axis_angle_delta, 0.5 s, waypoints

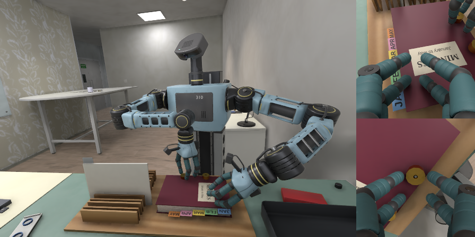R 345 52 61, 0 0 -100, -63 -78 0, 30, tips 19 -23 131, 19 23 131, -19 24 131, -19 -23 131. L 445 187 71, 5 -79 -62, -100 -7 0, 12, tips 18 14 131, 19 -14 131, -19 -14 131, -19 13 131. Base. Camera 896 298 438, -87 -43 -24, -43 90 -6

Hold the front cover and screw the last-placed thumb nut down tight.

right position: 0.0 -2.3 0.0; rotation: 0.00 0.00 1.00 77.2; gripper: 3.0; thumb: 0.0 0.1 0.0; index: 0.0 -0.1 0.0; middle: 0.0 0.0 0.0; ring: 0.0 0.0 0.0
left position: 0.1 -0.1 -0.4; rotation: 0.44 0.90 0.04 0.1; gripper: 1.2; thumb: 0.0 0.0 -0.1; index: 0.0 0.0 0.0; middle: 0.0 -0.4 0.2; ring: 0.0 0.2 0.1
base: 0.0 0.0 0.0
